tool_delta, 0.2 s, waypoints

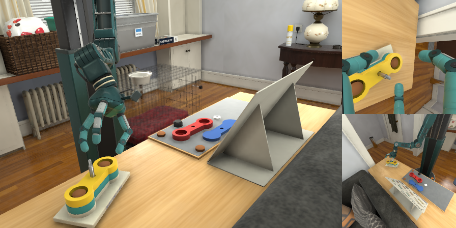R -191 326 609, -9 67 -74, -82 -47 -33, 80, tips 0 -49 152, 41 24 152, -42 24 152. Base. Camera 490, -2 38 92, 100 5 0

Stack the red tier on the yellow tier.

R488449460503507488501t500500500i500500500m500500500
